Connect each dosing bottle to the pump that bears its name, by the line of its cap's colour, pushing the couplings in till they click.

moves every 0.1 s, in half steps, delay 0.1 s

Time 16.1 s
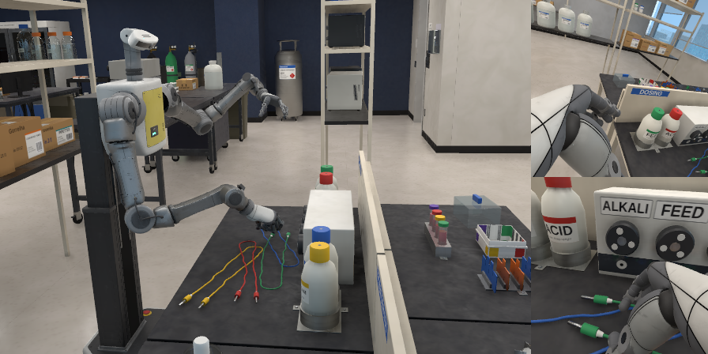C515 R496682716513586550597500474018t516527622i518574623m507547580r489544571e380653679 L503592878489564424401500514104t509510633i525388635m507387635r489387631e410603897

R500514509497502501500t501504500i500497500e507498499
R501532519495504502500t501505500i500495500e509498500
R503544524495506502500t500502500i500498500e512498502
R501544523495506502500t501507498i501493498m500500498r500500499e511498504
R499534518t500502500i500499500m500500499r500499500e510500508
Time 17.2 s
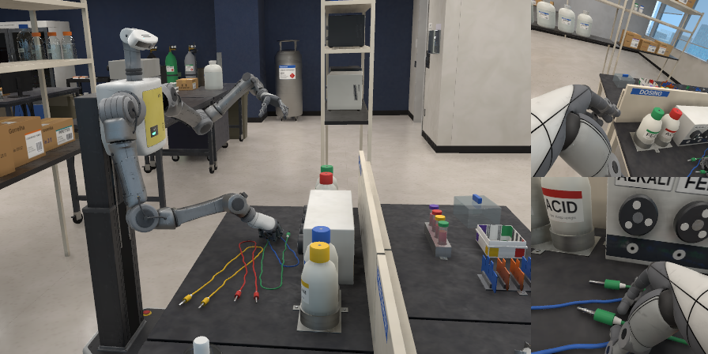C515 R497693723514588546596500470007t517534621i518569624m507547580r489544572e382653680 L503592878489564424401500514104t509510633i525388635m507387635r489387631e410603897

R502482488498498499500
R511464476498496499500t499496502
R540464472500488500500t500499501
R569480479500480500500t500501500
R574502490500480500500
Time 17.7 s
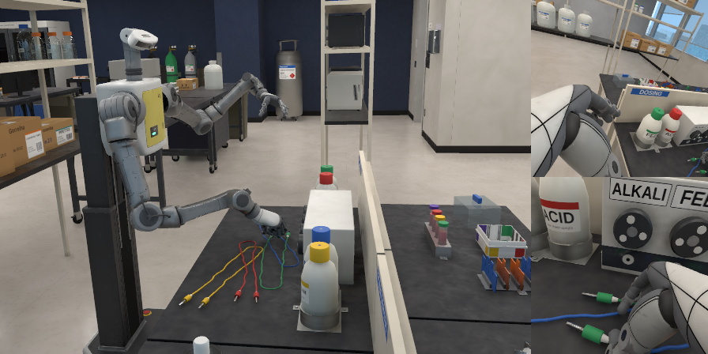C515 R503688719511588546597500476011t516530623i518569624m507547580r489544572e386651675 L503592878489564424401500514104t509510633i525388635m507387635r489387631e410603897

R561520501498486499500t500502499
R534526509498492499500
R511524513
R498514508
R496504503
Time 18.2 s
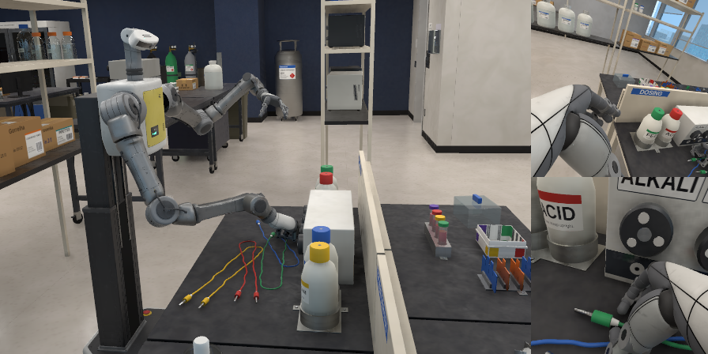C515 R514693720507589546599500486009t517533622i518569624m507547580r489544572e401646673 L503592878489564424401500514104t509510633i525388635m507387635r489387631e410603897

hold
Rt500499501
hold
Rt500499501
hold
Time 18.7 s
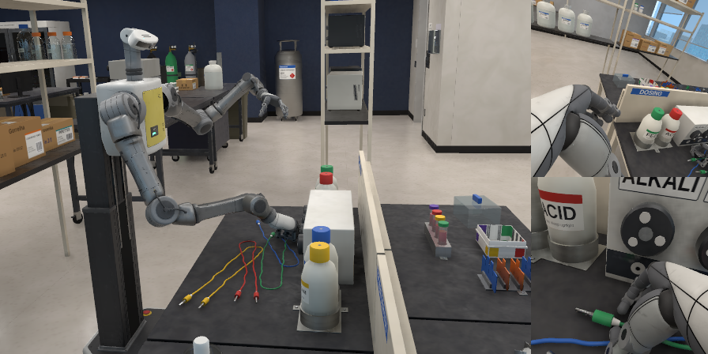C515 R514693720507589546599500485009t517533622i518569624m507547580r489544572e401646673 L503592878489564424401500514104t509510633i525388635m507387635r489387631e410603897

R497504501t500502500i500497500
R495506502t500504500i500495500
R492508502
Rt501504501i501495500
Rt501503501i501495500
Rt500503501i500495500
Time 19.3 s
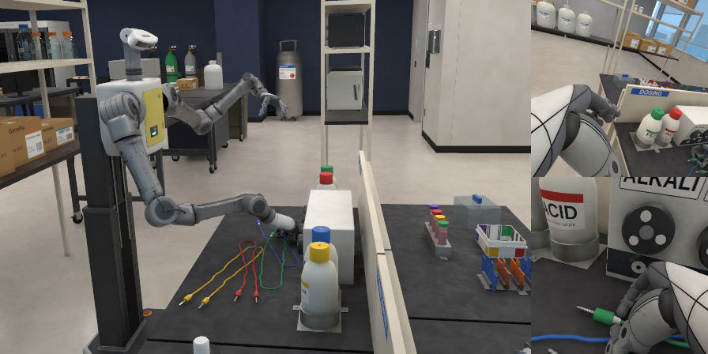C515 R513693720507589546599500485002t517536622i519563624m507547580r489544572e401646674 L503592878489564424401500514104t509510633i525388635m507387635r489387631e410603897

Rt501504500i500495500
Rt500499500i500495500
R497496501500502500500t500501500i500499500
R493476501500506500500t501505499i501496498r500500499
R488454500501514498500t501510497i502492495m500500497r500500497
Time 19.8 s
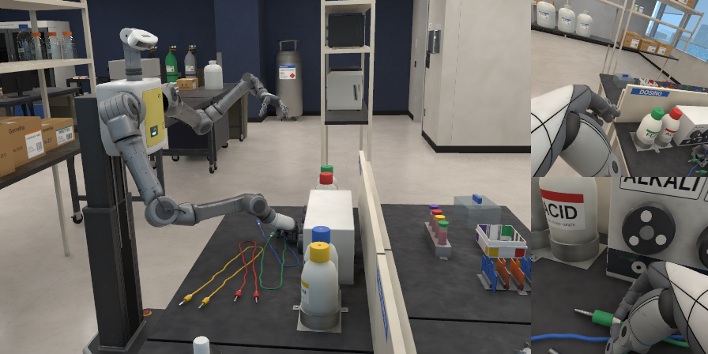C515 R513693720507589546599500485000t517537622i519559624m507547580r489544572e401646674 L503592878489564424401500514104t509510633i525388635m507387635r489387631e410603897

R485444499501528498500t501510497i502491495e478514527
R484446496501540498500t501510497i502490495m500500496r500500497e478514527
R482452492501544498500t501511496i502489494m500500497r500500497e483510518
R480458487501546498500t501512496i501488494m500500497r500500497e489506508
R479464480501548498500t501512495i501488493m500500497r500500497e494502503
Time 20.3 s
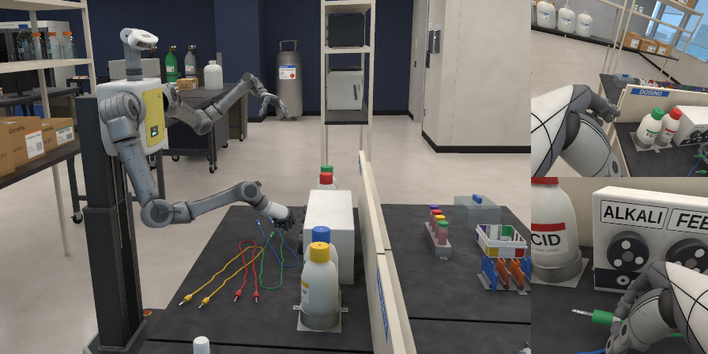C515 R511681720519588543592499460000t518540622i521558624m507547575r489544568e395650678 L503592878489564424401500514104t509510633i525388635m507387635r489387631e410603897

R477470476500548500500t501512496m500500497r500501497e492504510
R474478472500546500500t501512496m500500497r500501497e497502505
R475488470501546498500t501512496m500500497r500501497e501498494
R475494466501546498500t501512496m500500497r500501497e503498499
R476500464500546500500t501512495m500501498e505498503
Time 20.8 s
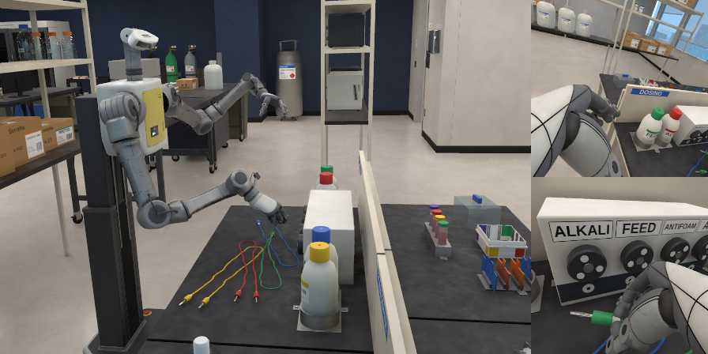C515 R506674713537588531567499425000t518540622i522558624m507547571r489545563e392650678 L503592878489564424401500514104t509510633i525388635m507387635r489387631e410603897

R478506465500546500500t501512495m500501498r500501499e509500509
R481510464500546500500t501512495m500501499r500501499e516498504
R482512463500548500500t501512496e518496508
R487514461500548500500t501512496e525492505
R495518463501546498500t501512496e531492515
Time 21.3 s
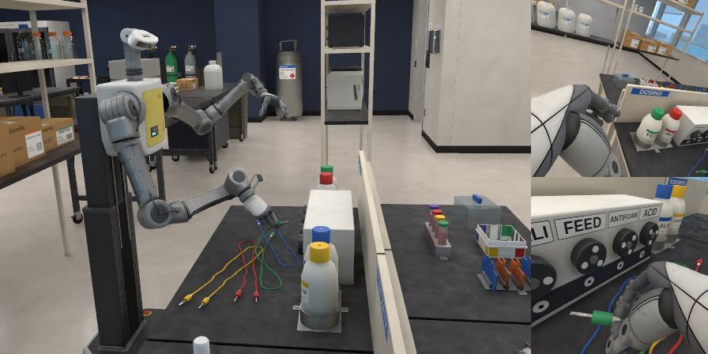C515 R501676702548587512526499404000t518540622i522558624m507548568r489546560e395650679 L503592878489564424401500514104t509510633i525388635m507387635r489387631e410603897

R506524464500546500500t501512496e533494532
R516528470500546500500t501511496i500489494e543492551
R528530479500540500500t501511496i500488494e550488550
R534530484500526500500t501512495i500488493e547484535
R531524490t501512495
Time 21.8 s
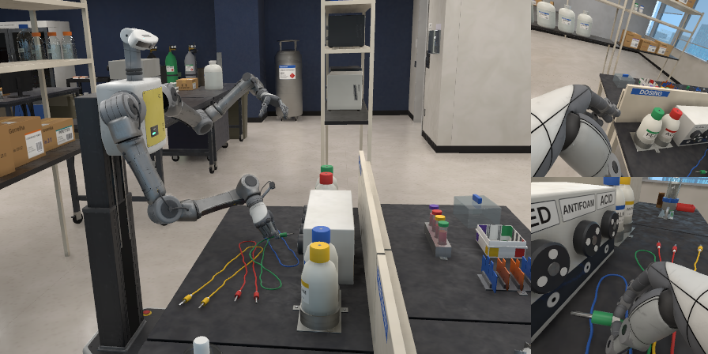C515 R504683694550587495491500400000t518540622i521558624m507548568r489546560e402648687 L503592878489564424401500514104t509510633i525388635m507387635r489387631e410603897

R517510494t501512495
Rt501512496
Rt501509497i502491495
Rt500505499i501494498 L496498498
R498500499
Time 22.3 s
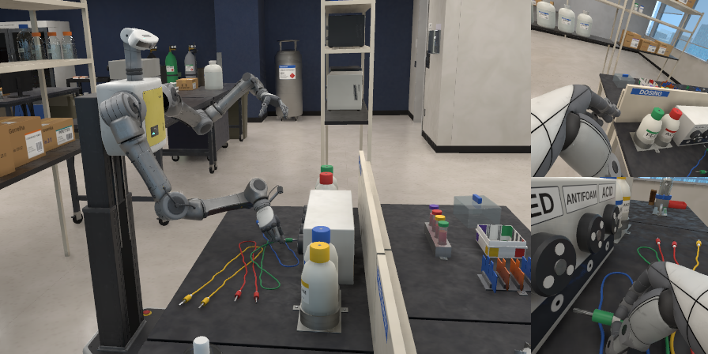C515 R508686693549587493486500401000t518540622i519558624m507548568r489546560e406646690 L503592878489564424401500514104t509510633i525388635m507387635r489387631e410603897

R498500499t500505498i501494497
Rt500506498i501493497
hold
R506498497
R518500492
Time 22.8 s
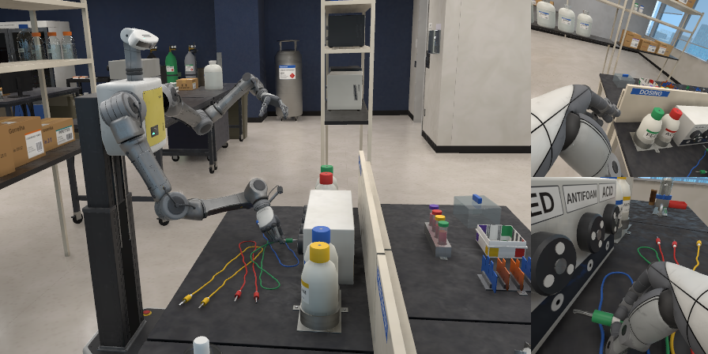C515 R509686693549587493486500401000t518539622i519558624m507548568r489546560e407646690 L503592878489564424401500514104t509510633i525388635m507387635r489387631e410603897

R525500488
R525500488
R523498492
R516498495
R512498495
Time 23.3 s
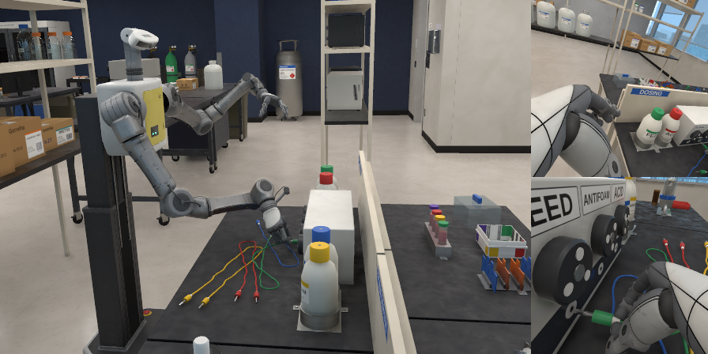C515 R515686691549587493486500401000t518539622i519558624m507548568r489546560e411644690 L503593878489564424401500514104t509510633i525388635m507387635r489387631e410603897

R511498497
R508498498
hold
hold
R502496501502508501500t501508497i502492496
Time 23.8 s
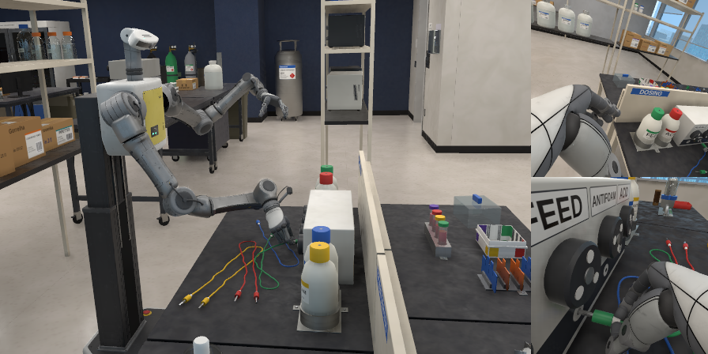C515 R517686691549587493486500401000t518539622i519558624m507548568r489546560e414643691 L503593878489564424401500514104t509510633i525388635m507387635r489387631e410603897

R506494506501514503500t500507498i501493497
R513494505i501493496
R519496499t501509497i501492495
R523498495500502500500t501510497i502490495
R524498493t501511496i502489494
